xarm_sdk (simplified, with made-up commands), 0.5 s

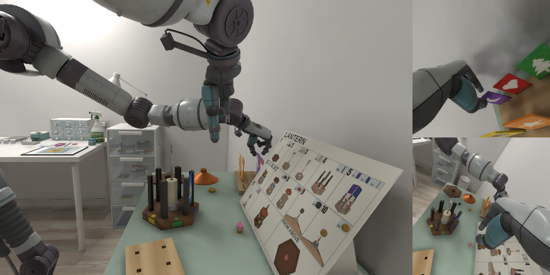R 719 -199 285, 0 0 -100, 25 97 0, 3, tips 21 41 153, 24 76 155, 9 55 93. L 973 242 126, 14 45 -88, -99 1 -16, 8, tips 21 -37 153, 23 -78 155, 8 -54 93. Base. Camera 657 -726 371, 7 98 -18, 100 -7 2
right.set_servo_cartesian([718.8, -199.3, 284.7, -180.0, 0.3, 165.6])
right.set_gripper_position(25)
right.move_thumb(21.2, 41.2, 152.8)
right.move_index(23.7, 75.6, 154.8)
right.move_middle(8.8, 54.7, 92.9)
left.set_servo_cartesian([973.1, 241.7, 125.9, -169.9, 26.7, -86.1])
left.set_gripper_position(58)
left.move_thumb(21.3, -37.5, 153.1)
left.move_index(23.4, -77.8, 154.6)
left.move_middle(8.3, -54.1, 93.0)
base.move(0.0, 0.0, 0.0)

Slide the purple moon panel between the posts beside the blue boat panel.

right.set_servo_cartesian([718.8, -199.5, 285.1, -180.0, 0.3, 165.6])
right.set_gripper_position(27)
right.move_thumb(20.8, 40.8, 152.9)
right.move_index(23.5, 75.8, 154.5)
right.move_middle(8.8, 54.7, 93.0)
left.set_servo_cartesian([973.1, 241.7, 113.9, -169.8, 26.7, -86.1])
left.set_gripper_position(46)
left.move_thumb(21.3, -39.5, 153.1)
left.move_index(23.4, -76.8, 154.6)
left.move_middle(8.2, -54.0, 93.1)
base.move(0.1, 0.0, 0.0)
